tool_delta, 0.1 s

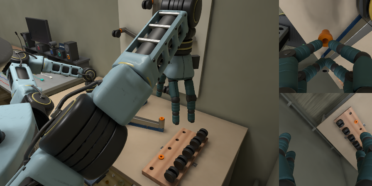R 84 256 429, 0 100 0, -20 0 98, 112, tips 19 -66 131, 19 66 131, -19 66 131, -19 -66 131. L -228 576 849, 13 97 -21, 87 -1 50, 8, tips 18 12 130, 19 -13 130, -19 -5 130, -19 5 130. Base. Camera 715, -1 46 89, 100 1 0

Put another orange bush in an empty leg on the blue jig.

R500500500500500500500 L547452483503499513492t500481490i500528483m500530478r500470478 B500500500
